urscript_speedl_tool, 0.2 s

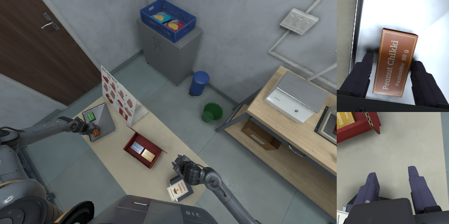R 54 754 -28, -25 94 23, 68 0 74, 45. L -590 894 190, -5 99 9, 85 0 53, 56. Base. Head 9 69. Camera 917, 0 93 36, 100 0 0

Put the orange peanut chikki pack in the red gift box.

speedl(in_tool([0.000, 0.000, 0.000, 0.00, 0.00, 0.00]), a=5) # right
rq_move(133) # right
speedl(in_tool([-0.001, 0.002, 0.010, 0.00, 0.00, 0.00]), a=5) # left
rq_move(111) # left
set_base([0.000, 0.000, 0.00])
set_head([0.00, 0.00])
